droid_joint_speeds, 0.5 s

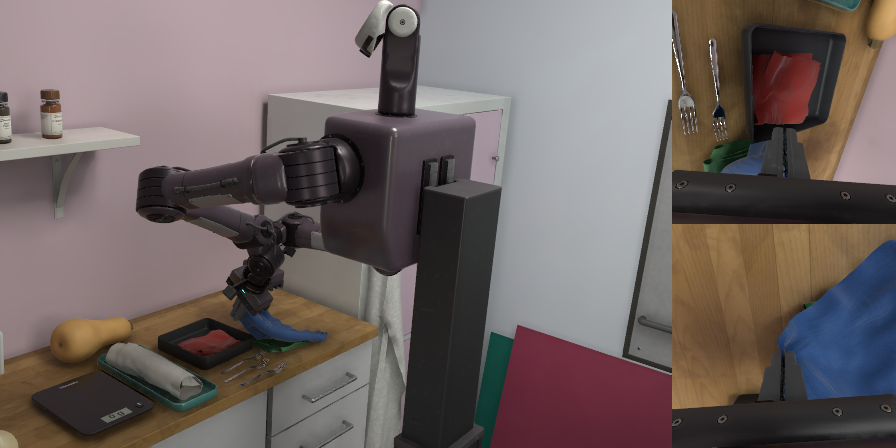R joints 21 3 -9 73 -55 -85 -27, 539 -139 951, 11 -2 -99, -99 1 -11, 2. L joints 76 21 -115 103 -45 -50 69, 466 12 996, 55 -11 -83, 83 3 55, 2. Torso joints 940. Base. Camera -739 1156 1708, 60 -75 -27, -77 -64 6

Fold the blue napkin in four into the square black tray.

[-0.12, 0.16, -0.01, 0.34, -0.04, 0.02, 0.05, 0.97, 0.02, -0.05, 0.07, -0.03, -0.02, -0.04, 0.00, 0.98, 0.000, 0.000, 0.000, 0.000]
